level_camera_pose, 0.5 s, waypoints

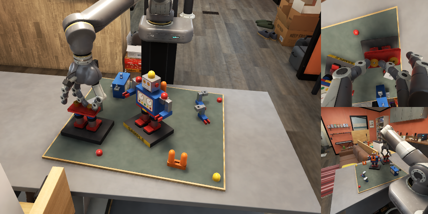R -234 592 784, 0 100 0, -89 0 45, 21, tips 0 -23 176, 30 95 176, 0 21 178, -30 95 176. Base. Camera 752, 3 60 80, 100 -5 0
R442648446500600500411500545021t500500500i500500500m500500500r500500500 B500500500

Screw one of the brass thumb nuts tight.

R442648446500600500480500598002t500507498i500502499m500491497r500502499
